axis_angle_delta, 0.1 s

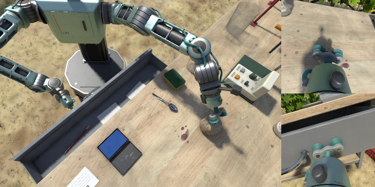R 629 54 53, 78 62 -10, 62 -78 2, 0. L 721 657 267, 63 40 -66, 54 -84 0, 40. Camera 910 326 848, -44 6 -89, 3 100 6

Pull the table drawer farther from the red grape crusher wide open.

right position: -3.9 -3.7 0.2; rotation: 0.55 0.75 0.37 1.3
left position: 1.2 0.7 -0.5; rotation: 0.50 -0.72 -0.48 1.0
